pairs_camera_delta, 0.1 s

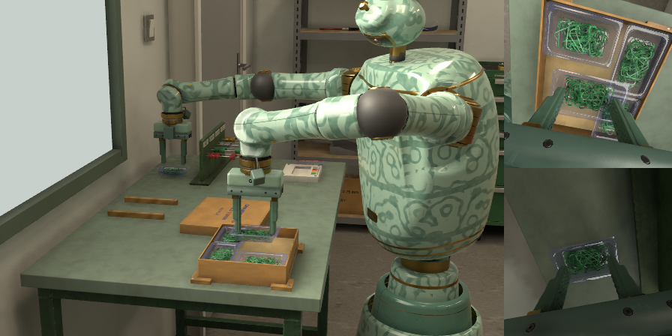R -247 -25 2103, 0 97 26, 98 5 -18, 54. L 7 123 1407, 0 97 26, -98 -5 18, 64. Base. Camera 1367, 0 -97 -26

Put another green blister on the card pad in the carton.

R: position x=-3 y=+15 z=+2 rotation rx=+0.3 ry=+0.9 rz=+0.2 | L: position x=+16 y=+14 z=+0 rotation rx=+0.0 ry=+0.0 rz=+0.0 grip=+3 | base forward=+0 left=+0 turn_left=+0.0
